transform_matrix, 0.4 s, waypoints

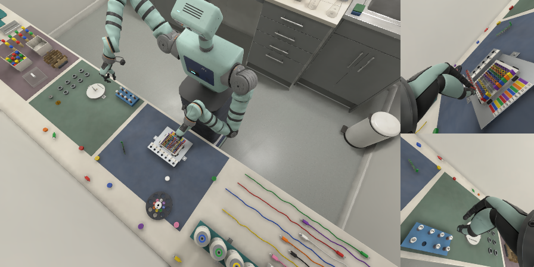R 398 -404 202, 0 0 -100, 96 -29 0, 8, tips 12 24 105, 13 53 105, 5 36 63. L 420 95 92, 21 -3 -98, -98 4 -21, 0, tips 13 -32 105, 14 -45 106, 6 -37 56. Base. Camera 629 411 1012, -30 -24 -92, -59 81 -2
right matrix: 0.290 0.957 -0.001 0.398 0.957 -0.290 -0.001 -0.404 -0.001 -0.001 -1.000 0.202; gripper: 0.008; thumb: 0.012 0.024 0.105; index: 0.013 0.053 0.105; middle: 0.005 0.036 0.063
left matrix: -0.041 -0.977 0.211 0.420 -0.999 0.037 -0.025 0.095 0.017 -0.212 -0.977 0.092; gripper: 0.000; thumb: 0.013 -0.032 0.105; index: 0.014 -0.045 0.106; middle: 0.006 -0.037 0.056
base: 0.000 0.000 0.000

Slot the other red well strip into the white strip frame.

right matrix: 0.289 0.957 0.002 0.398 0.957 -0.289 -0.004 -0.403 -0.004 0.003 -1.000 0.203; thumb: 0.012 0.025 0.105; middle: 0.005 0.036 0.062
left matrix: 0.085 -0.968 0.237 0.423 -0.996 -0.088 -0.001 0.067 0.021 -0.236 -0.971 0.058; thumb: 0.014 -0.039 0.103; index: 0.015 -0.038 0.104
